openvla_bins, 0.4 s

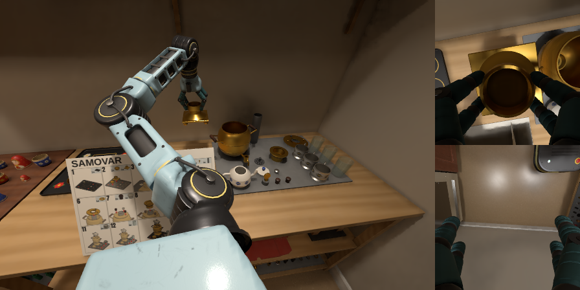R 372 496 -256, 0 81 59, -21 -57 79, 112, tips 19 -66 131, 19 66 131, -19 66 131, -19 -66 131. L -104 -178 649, 1 63 78, 100 4 -5, 52, tips 19 34 130, 19 -35 131, -19 -34 131, -19 34 131. Base. Head 78 36. Camera 1337, 0 -81 -59

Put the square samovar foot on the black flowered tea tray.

127 128 128 128 128 128 255 128 128 128 128 128 128 128 128 128 128 128 128 127 128 128 128 128 128 86 128 128 128 129 128 128 129 128 128 129 128 128 33 130 138 128 128
